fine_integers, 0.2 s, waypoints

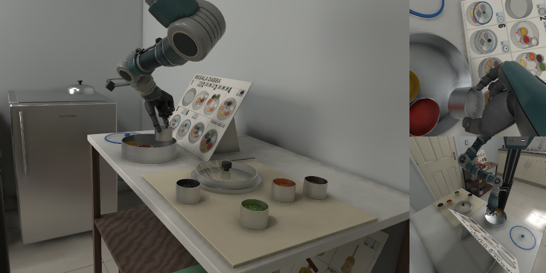R 429 -19 110, 17 -32 -93, 88 48 -1, 34, tips 15 12 124, 15 78 125, 6 45 62, -10 42 56, -22 42 51. Base. Camera -232 -837 340, 70 67 -24, 70 -71 6
42934,-1917,10959,14285,24273,-2765,3403,1509,1250,12430,1485,7845,12534,637,4460,6247,-1002,4229,5597,-2195,4220,5070,0,0,0

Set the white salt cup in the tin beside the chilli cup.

43087,-1945,9527,14273,24290,-2892,1880,1588,2519,12249,1668,6622,12361,637,4463,6238,-1050,4178,5664,-2157,4222,5055,-24,-3,0
